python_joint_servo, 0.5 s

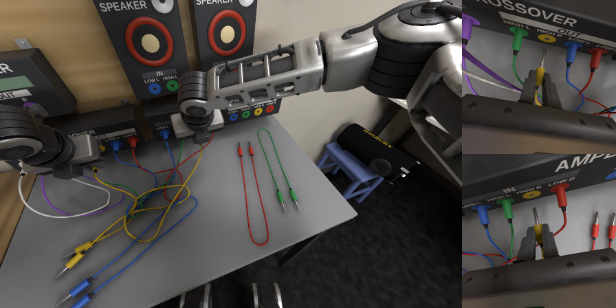R joints 99 1 -109 87 73 -61 73, 486 91 888, 41 15 -90, 35 -94 0, 12. L joints 84 83 -96 133 56 -74 76, 390 340 887, 42 15 -90, 34 -94 0, 12. Torso joints 372. Base. Head 0 49. Camera 118 0 1242, 66 0 -75, 0 -100 0
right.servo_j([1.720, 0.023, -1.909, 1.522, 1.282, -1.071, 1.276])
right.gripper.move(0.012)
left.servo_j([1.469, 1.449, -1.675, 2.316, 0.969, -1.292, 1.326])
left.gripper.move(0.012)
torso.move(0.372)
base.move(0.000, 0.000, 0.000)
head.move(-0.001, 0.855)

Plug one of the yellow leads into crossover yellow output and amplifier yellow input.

right.servo_j([1.699, 0.008, -1.900, 1.445, 1.304, -1.056, 1.215])
right.gripper.move(0.000)
left.servo_j([1.530, 1.408, -1.716, 2.228, 1.041, -1.284, 1.268])
left.gripper.move(0.000)
torso.move(0.375)
